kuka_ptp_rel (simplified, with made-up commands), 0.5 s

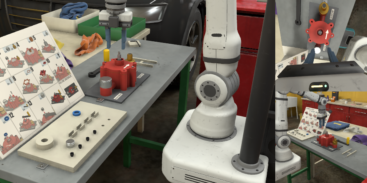R joints 10 0 115 0 64 65, 446 -66 165, 1 0 -100, -97 -26 0, 43. Torso joints 441. Camera -94 989 558, 35 -83 -44, -92 -40 1

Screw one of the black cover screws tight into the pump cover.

PTP_REL {A1 -19.60, A2 -2.50, A3 8.56, A4 -0.01, A5 -6.35, A6 -10.31}
